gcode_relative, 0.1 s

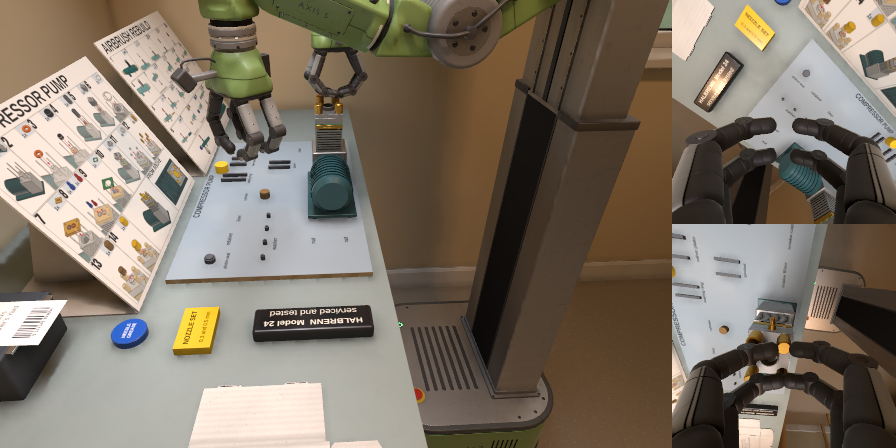R 344 -39 1000, -2 12 -99, -99 -15 0, 10, tips 18 -13 131, 18 13 131, -18 6 130, -18 -6 129. L 491 238 1007, 0 0 -100, 65 -76 0, 15, tips 19 15 131, 18 -16 131, -18 -15 130, -18 15 130. Base. Camera 389 846 1278, -4 -83 -55, -100 5 0

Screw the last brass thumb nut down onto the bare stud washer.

T1 G91 G1 X4.1 Y-1.2 Z-1.0 A0.0 B0.0 C-12.1 S0.0
